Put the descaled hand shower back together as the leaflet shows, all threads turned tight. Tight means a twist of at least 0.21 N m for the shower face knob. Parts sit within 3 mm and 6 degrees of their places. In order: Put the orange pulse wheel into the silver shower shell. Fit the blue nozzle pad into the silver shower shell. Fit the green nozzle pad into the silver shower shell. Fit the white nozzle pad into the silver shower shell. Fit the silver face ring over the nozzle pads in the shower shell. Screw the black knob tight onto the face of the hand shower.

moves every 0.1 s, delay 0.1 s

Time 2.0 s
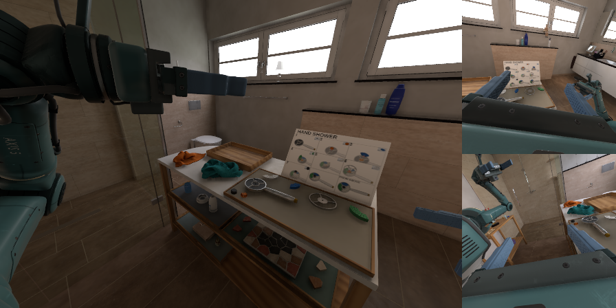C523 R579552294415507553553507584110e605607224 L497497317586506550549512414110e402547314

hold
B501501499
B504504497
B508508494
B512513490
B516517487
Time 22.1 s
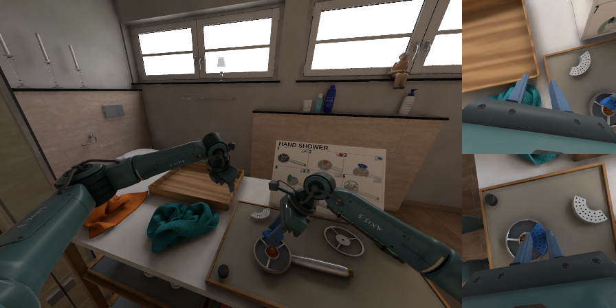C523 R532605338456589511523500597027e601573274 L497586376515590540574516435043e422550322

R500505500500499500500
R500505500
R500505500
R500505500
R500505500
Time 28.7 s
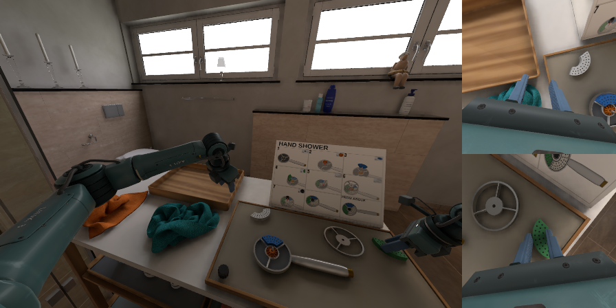C523 R623615335476590538585500553028e628570240 L497586376515590540574516435043e422550322

R482478500500501500500
R465477499500502500500
R451481498499505500500
R444486497499508500500
R441490497499509500500
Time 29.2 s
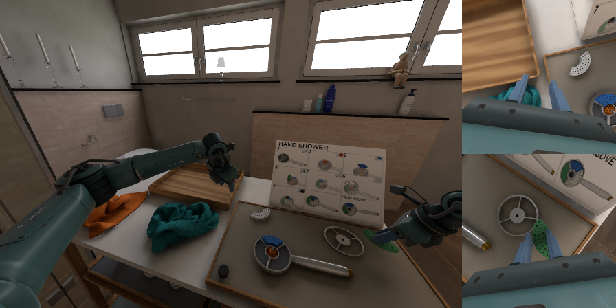C523 R609605334478590538587500550028e628568240 L497586376515590540574516435043e422550322

R441493497499510501500
R441495498499511501500
R441495498499512500500
R441496498500512500500
R442498498500512501500
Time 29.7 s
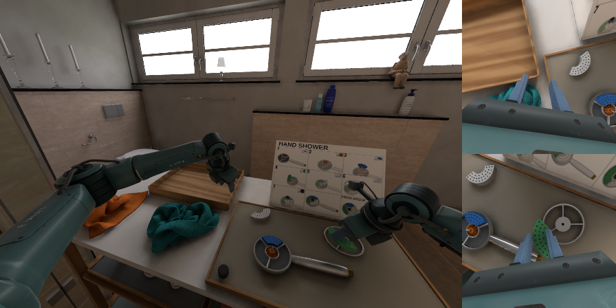C523 R577600333486590540595500532028e624570249 L497586376515591540574516435043e422550322

R442499497500511501500
R441499497500511500500
R441500498501511500500
R442502498501510501500
R446505498501508501500
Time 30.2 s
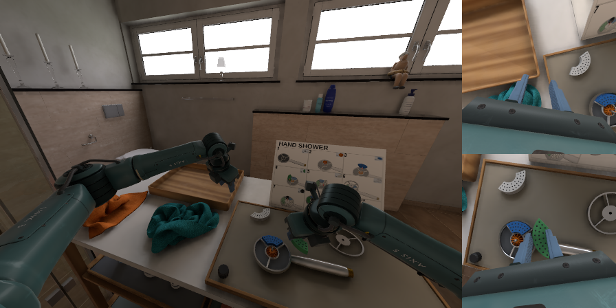C523 R542600332496590544600500509028e603574272 L497586376515591540574516435043e422550322

R451507498500506500500
R465508499500503500500
R480508499
R492506500
hold
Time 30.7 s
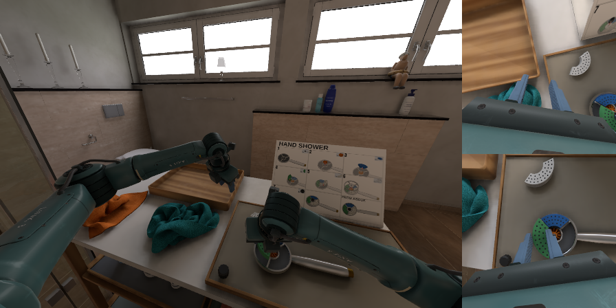C523 R523603331499590544600500502028e590576279 L497586376515590540574516435043e422550322

R500500500
hold
hold
hold
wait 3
R500501500500501500500
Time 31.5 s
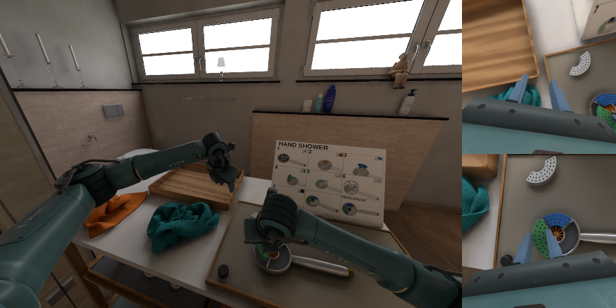C523 R522604331499590544600500502028e590576280 L497586376515590540574516435043e422550322

R501503500500502500500
R501505500500502500500
R501505500499502500500
R501505500499502500500
R500505500500501500500
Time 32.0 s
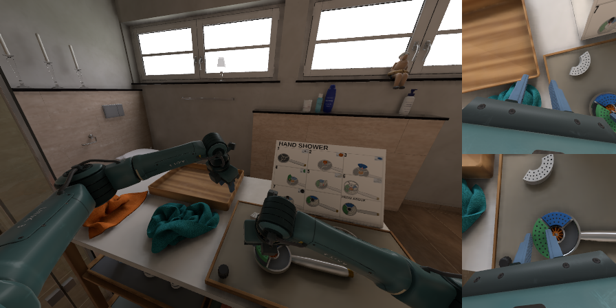C523 R523606331500590543600500498028e589577279 L497586376515590540574516435043e422550322

R500505500
R500505500
R500505500
R500505500
R500505500
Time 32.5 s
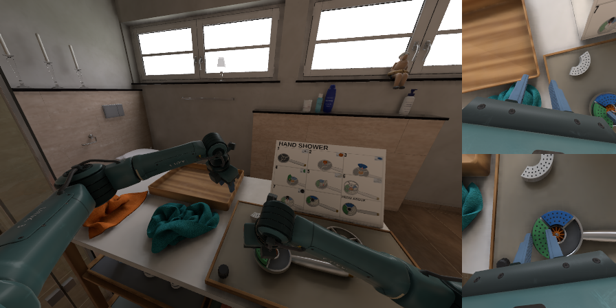C523 R523609331500590544600500498028e590578279 L497586376515590540574516435043e422550322

R500505500
R500504500
hold
hold
hold
R500500500500500500510
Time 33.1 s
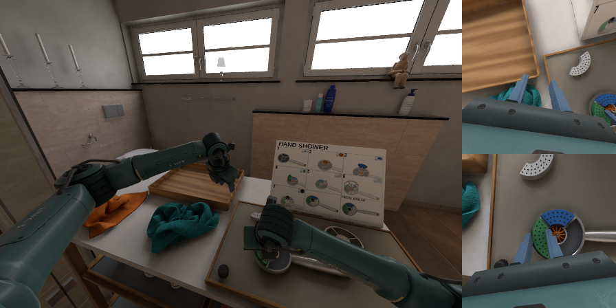C523 R523610331501590544600500498028e590579278 L497586376515590540574516435043e422550322

hold
hold
hold
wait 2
R500493500 L508503500499500500497
R502486500 L517507499499501499500
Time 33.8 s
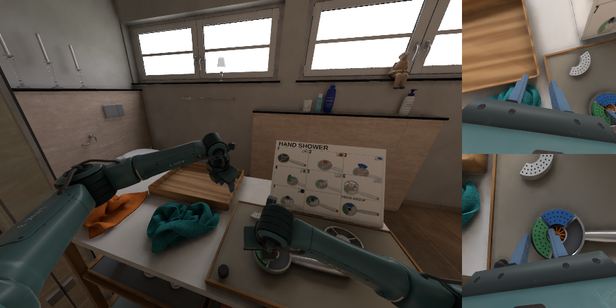C523 R523610331501590543600500498038e590579278 L497586376515591540574516435043e423550322

R515480503500502500500 L533511496499501497500
R531479506499504500500 L546513494499501495500
R546485508499509500500 L556515493498502493500
R554492509499514500500 L559517493497502491500
R558497510499517500500 L554522494497502492500
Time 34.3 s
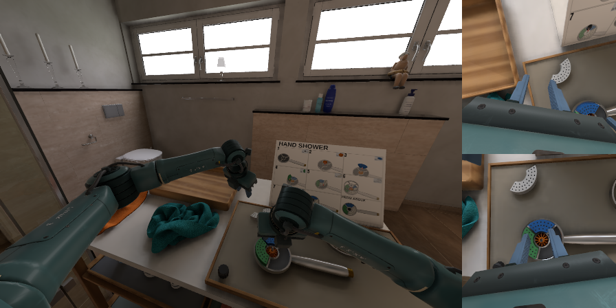C523 R538601333505590542599500488038e600574275 L520593374524590536574507433040e440555326

R558500510499518500500 L544525495498501494500
R558502510500519500500 L527524496
R558503510501519500500 L511519498
R558504510501518499500 L503510500
R557506510501517499500
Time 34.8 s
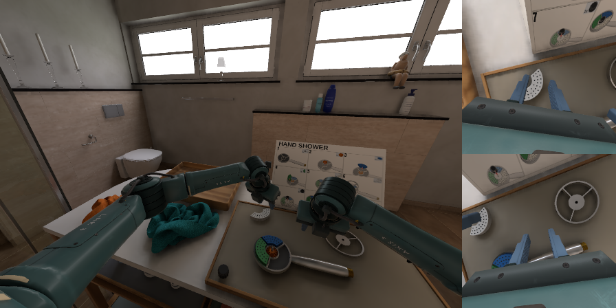C523 R570602339518591538589500455038e611572266 L536605372531589533573500432040e450560325

R553508509501514499500
R547509508501511499500 L499500500
R533509505501506499500
R518508503
R508504502
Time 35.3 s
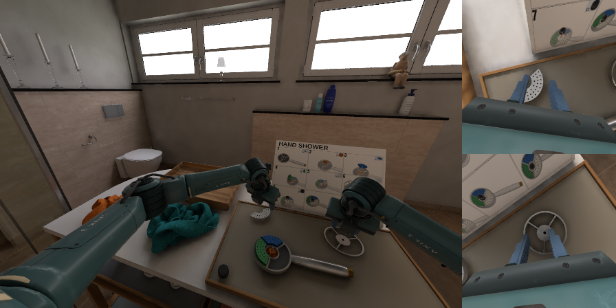C523 R594607343527590534579500438038e616572260 L536605372531589533573500432040e450561325

R502501501
hold
hold
L500506499
L500511499500499499500
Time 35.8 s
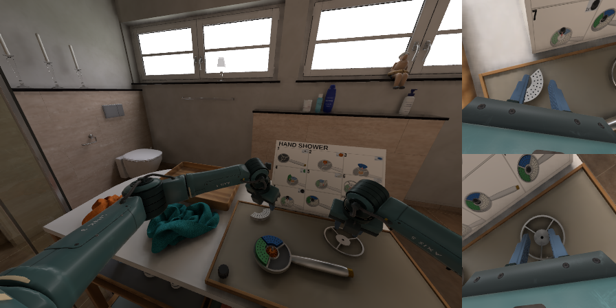C523 R595607343527590535579500439038e616573260 L536606372531589533573500432040e450561325

L500516499
L500517500500499500500
L500515500
L500510500
hold
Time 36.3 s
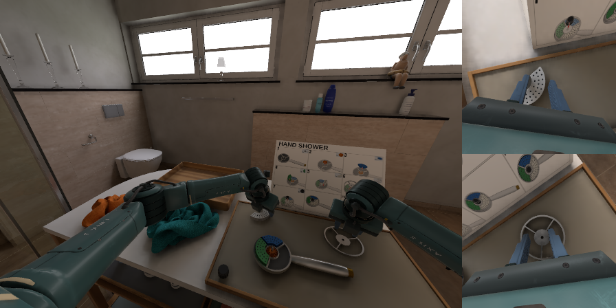C523 R595607343527590535579500439038e616573260 L536613372531589534574500433040e450565325

hold
hold
L500500499500500500486
hold
hold
hold
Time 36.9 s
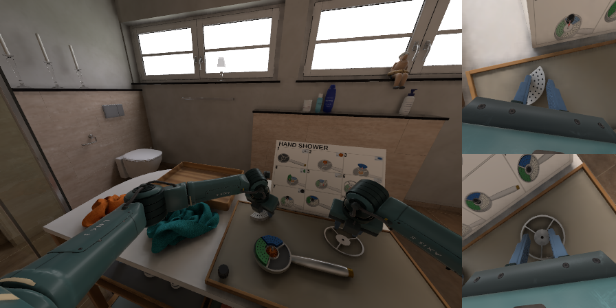C523 R595607343527590535579500439038e616573260 L536614372531589534574500433028e450565325

hold
L500500501500500500497
hold
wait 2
L501493500
L501485498
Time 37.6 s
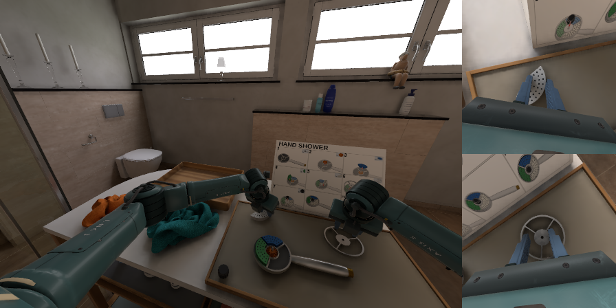C523 R595607343527590535579500439038e616573260 L536613372531589534574500433028e450565325

L501476486500498500500
L502471473500496500500
L504474459499492500500e497487502
L505482450499487500500e505488502
L505490445499485500500e510496500
